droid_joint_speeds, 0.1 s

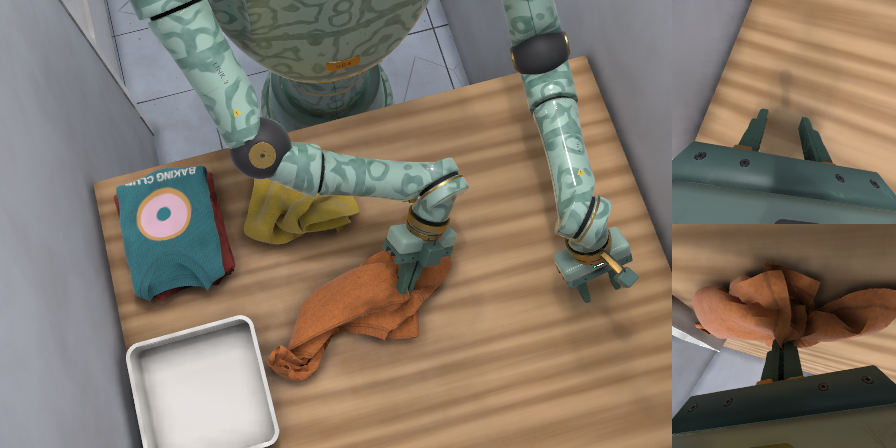R joints 59 -8 -91 60 52 -111 -74, 520 10 54, 57 -38 -73, 1 89 -45, 3. L joints 36 15 -15 71 25 -87 41, 616 331 61, 47 26 -84, 14 -96 -22, 44. Torso joints 387. Base. Camera 697 -149 1302, -24 6 -97, 26 96 -1

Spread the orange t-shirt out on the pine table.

[0.05, 0.20, 0.33, 0.48, 0.24, -0.36, 0.24, 0.97, 0.00, 0.00, 0.00, 0.00, 0.00, 0.01, 0.00, 0.60, 0.000, 0.000, 0.000, 0.00]
